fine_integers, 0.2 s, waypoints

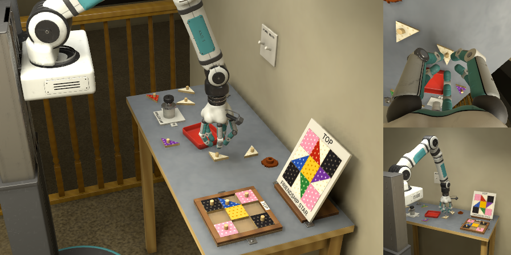R 549 -69 76, 3 -1 -100, -90 42 -3, 35, tips 0 -26 146, 24 -8 146, 15 21 146, -15 21 147, -24 -8 147. Base. Camera 112 -1512 1060, 20 83 -53, 97 -24 0
54856,-6893,7567,-16741,26345,-421,3511,0,-2557,14648,2438,-795,14620,1516,2054,14646,-1497,2073,14655,-2401,-773,14653,0,0,0

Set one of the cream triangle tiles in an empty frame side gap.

54851,-6376,6178,-17070,26411,-28,3479,0,-2581,14640,2450,-798,14616,1439,1978,14657,-1496,2086,14651,-2346,-772,14659,1,18,0
